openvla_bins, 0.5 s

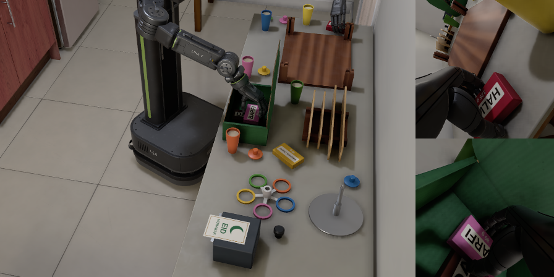R 160 -94 1891, -3 84 54, 98 13 -15, 50, tips 13 7 105, 18 71 106, 3 70 105, -10 65 102, -23 66 92. L 568 -490 2346, 28 78 56, 41 -62 67, 57, tips 13 -4 105, 18 -74 106, 3 -73 105, -10 -74 102, -23 -75 92. Base. Camera 1257, 0 -73 -68

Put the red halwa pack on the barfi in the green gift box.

128 128 128 128 128 128 198 128 121 128 128 133 128 128 133 128 128 138 128 128 135 128 128 128 128 128 128 128 113 128 122 128 128 128 128 128 126 128 128 128 128 128 128 128 128 128 128
